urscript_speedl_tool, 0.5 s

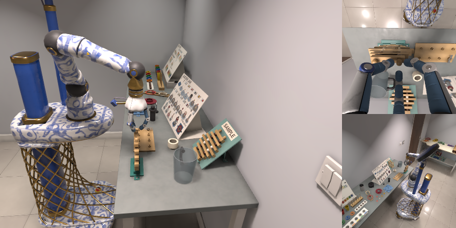R -126 499 851, -1 100 -1, 37 1 93, 26, tips 0 -21 146, 18 10 146, -18 10 147. Base. Camera 701, 2 45 89, 100 -5 0

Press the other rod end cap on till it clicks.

speedl(in_tool([0.001, 0.000, -0.005, 0.00, 0.00, 0.00]), a=5)
rq_move(224)
set_thumb([0.000, 0.008, 0.000])
set_index([-0.008, -0.004, 0.000])
set_middle([0.009, -0.005, 0.000])
set_base([0.000, 0.000, 0.000])
